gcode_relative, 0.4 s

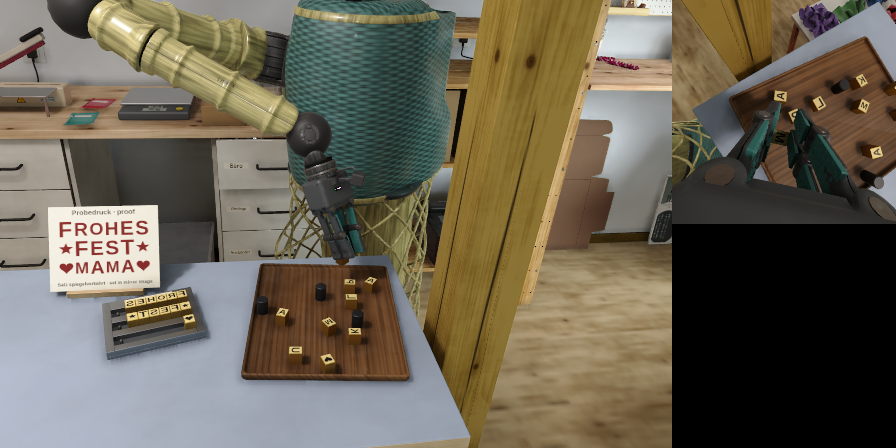R 450 215 929, 9 46 -88, 98 -22 -1, 21. Base. Camera 1269 607 1460, -79 -40 -47, -48 88 4

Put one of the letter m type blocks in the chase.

G91 G1 X87.8 Y-51.5 Z15.1 A-4.2 B1.1 C-33.4 S0.2
